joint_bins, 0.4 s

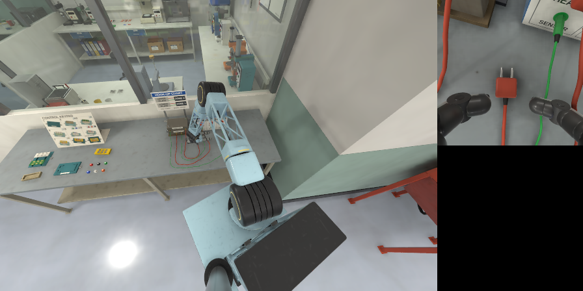R joints 13 77 15 89 54 -25 31, 832 -67 869, 43 -19 -88, -21 -97 11, 48, tips 0 -36 158, 30 125 157, 0 35 160, -30 124 157. Torso joints 830. Camera 3 168 1971, 50 -28 -82, -49 -87 0

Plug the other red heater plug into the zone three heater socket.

125 141 125 112 130 131 125 81 128 128 128 128 128 128 128 128 128 128 128 128 128
